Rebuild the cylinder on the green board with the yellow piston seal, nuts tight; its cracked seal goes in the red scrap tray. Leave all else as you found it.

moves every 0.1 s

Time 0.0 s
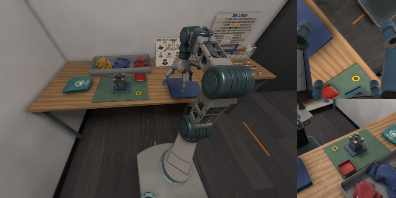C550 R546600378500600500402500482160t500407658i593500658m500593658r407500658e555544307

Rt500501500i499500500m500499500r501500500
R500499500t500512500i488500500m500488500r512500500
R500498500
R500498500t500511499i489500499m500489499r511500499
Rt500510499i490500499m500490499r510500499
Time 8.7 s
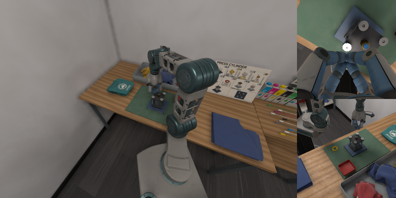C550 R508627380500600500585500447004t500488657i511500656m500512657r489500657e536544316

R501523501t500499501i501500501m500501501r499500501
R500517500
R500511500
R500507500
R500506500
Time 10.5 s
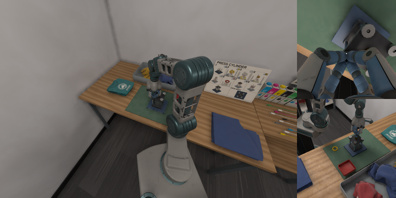C550 R508639380499600500585501447007t500487658i513500658m500513658r487500658e535545320

R500504500500496500500t500501499
R500504500500478499500
R500504500500459499500
R500504500500449500500
R501504500500447500500
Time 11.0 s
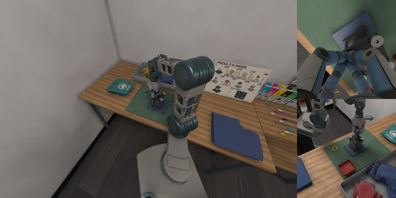C550 R508639380500600501600500494006t500487657i513500658m500513658r488500657e536545320

R501504500500446500500m500499499
R500504500499446500500
R500504500499447500500i499500500e507503505
R501504500500447500500e508503504
R501504500500446500500
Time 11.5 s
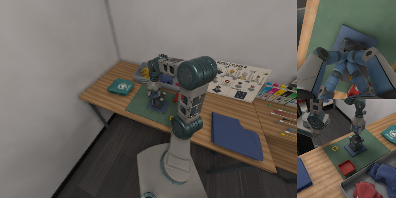C550 R508639380500600500561500579006t500487657i513500658m500513657r488500657e539546321

R501504500500446500500m500499500
R500504500500447500500t500500501
R500504500500447500500
R500504500500447499500
R500504501500446499500
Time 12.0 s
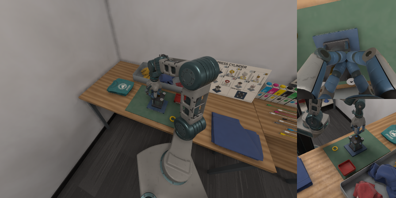C550 R508639380500600501469499595006t500488658i512500658m500513657r487500658e541546322

R501505501500446500500
R501505501500447500500
R500505501500447499500
R500505501500447499500t500499500
R500505501500446500500
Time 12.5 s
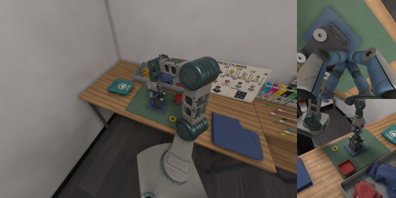C550 R508639380500600500404500527006t500488658i512500658m500513657r487500658e542547323

R500505501500446500500
R500505500500447500500i499500499
R500505500500447500500
R500505500500446500500
R500505500500446499500
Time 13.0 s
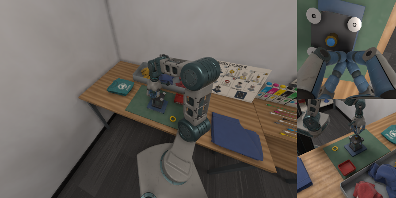C550 R508639380499600500424500435006t500488657i513500657m500513657r487500657e543547323

R500505500500446499500i499500500
R500505500500450500500
R500505500500468500500
hold
hold
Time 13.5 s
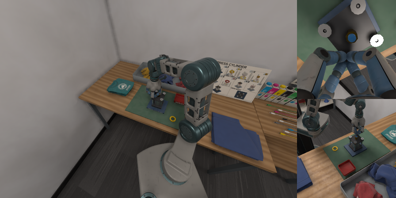C550 R508639380500600501481500402006t500488657i513500657m500513657r487500657e543548323

hold
R500499500
R500494500500503500500
R500493500500521500500
R500496500500541500500e502501500
R500500500499551500500i499500500
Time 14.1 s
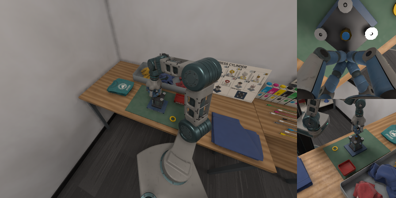C550 R508637380500600500461500408007t500487658i513500658m500513657r487500658e544548322

R501500500500553500500i499500500
R500500500500553500500t500501500i500500499
R499500500500553500500i500500499
R500500500500553500500
R500500500500553500500
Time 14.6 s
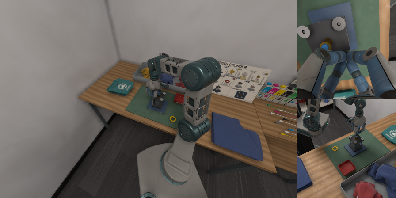C550 R508637380500600501400500491006t500487658i513500657m500513657r487500658e543547322

R500500500500553501500i499500500
R500500500500553501500
R500500500499552500500
R500501500499552500500
R500500500500553500500
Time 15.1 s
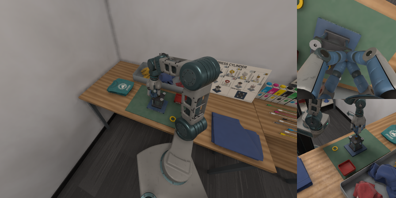C550 R508637380500600500436500577006t500487658i513500657m500513657r487500658e542546321

R500500500500553500500
R500500500500553500500e500500500
R500500501500553500500
R501500500500553500500
R500500499500552501500
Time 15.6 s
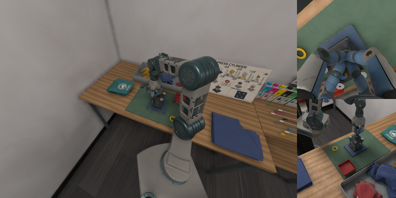C550 R508637380500600500529500596006t500487658i513500657m500513657r487500658e540546321

R500500500500552500500
R501500500500553500500
R499500500500553500500
R499500500500553500500
R500500500500553500500
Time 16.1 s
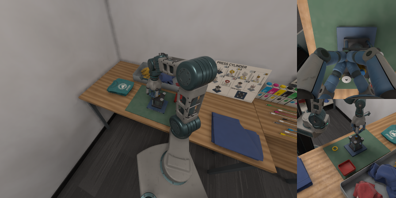C550 R508637380500600500595500530006t500487658i513500657m500513657r487500658e538545320

R501500500500553500500
R500500500500553500500e497499498
R500501500500549500500
R500505500500531500500
R500509500500508500500
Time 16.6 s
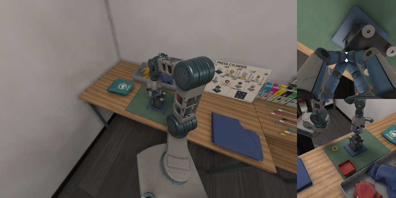C550 R508638380500600500585500448006t500487658i513500657m500513657r487500658e535545319

R500508500500480500500
R501504500500458500500
R501504500500448499500
R501504500500446499500
R501504500500446500500
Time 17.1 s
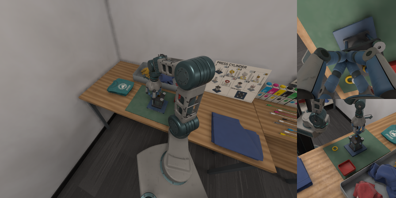C550 R508639380500600500599500513006t500488658i513500657m500513657r487500658e537545320

R501504500500446500500
R501504500500446500500t500500499
R501504501500446500500
R501504501500446500500
R501504501500446499500i499500500
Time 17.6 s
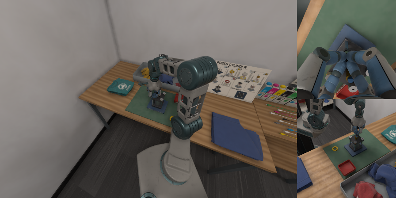C550 R508639380499600501545500589006t500487657i513500657m500512657r488500657e539545321

R501504501500446499500
R500504500500446500500e506503504
R500504500500446500500e506503504
R500504500500446500500t500500501m500500501e504503503
R500504500500447499500
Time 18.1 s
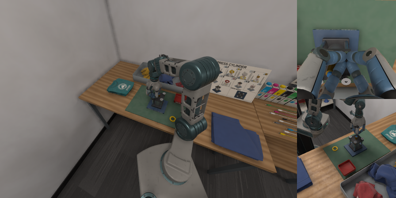C550 R508639380499600501451499587006t500487657i513500657m500512657r488500657e542546322

R500504500500446499500
R500504500499446499500
R500504500499446499500
R500504500500446500500m500501500
R501504500500446500500
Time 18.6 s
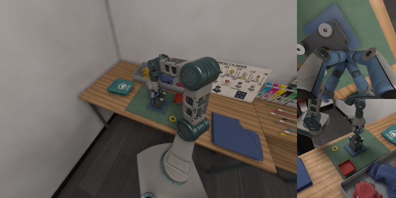C550 R508639380500600500400500508006t500487658i513500658m500512658r487500658e543547322

R500504500500446500500t500501500
R500504500500446499500i499500500
R500504500500446499500t500500499
R500504500500446500500
R500504500500446500500
